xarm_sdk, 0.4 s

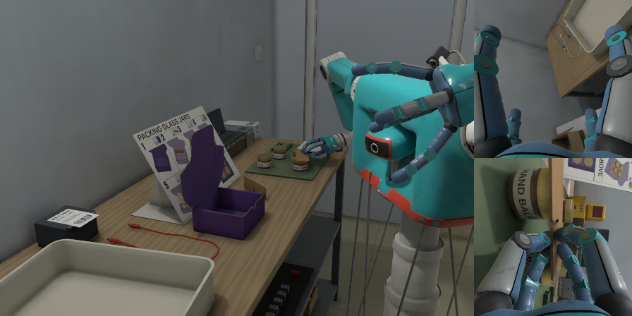R 123 -597 56, 96 3 -28, 20 -76 61, 7, tips 0 -6 122, 12 0 122, 0 14 122, -6 0 123. L 367 432 447, 89 -27 -37, -39 -86 -32, 126, tips 0 73 123, 73 0 123, 0 -73 123, -73 0 123. Base. Camera 629 925 584, -14 -94 -32, -99 16 -3
right.set_servo_cartesian([122.8, -597.5, 56.1, 114.3, -47.7, 73.4])
right.set_gripper_position(49)
right.move_thumb(0.0, -6.3, 122.5)
right.move_index(11.6, 0.0, 122.3)
right.move_middle(0.0, 14.5, 122.5)
right.move_ring(-5.7, 0.0, 122.6)
left.set_servo_cartesian([366.6, 432.2, 447.4, -138.8, -60.8, -61.7])
left.set_gripper_position(850)
left.move_thumb(0.0, 72.7, 123.1)
left.move_index(72.8, 0.0, 123.1)
left.move_middle(0.0, -72.8, 123.1)
left.move_ring(-72.8, 0.0, 123.1)
base.move(0.0, 0.0, 0.0)

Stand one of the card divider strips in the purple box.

right.set_servo_cartesian([121.6, -596.4, 80.3, 115.4, -47.7, 73.0])
right.set_gripper_position(0)
right.move_thumb(0.0, 8.1, 113.3)
right.move_index(-7.3, 0.0, 109.6)
right.move_middle(0.0, -2.5, 112.5)
right.move_ring(14.3, 0.0, 107.4)
left.set_servo_cartesian([366.5, 432.0, 447.6, -138.8, -60.8, -61.7])
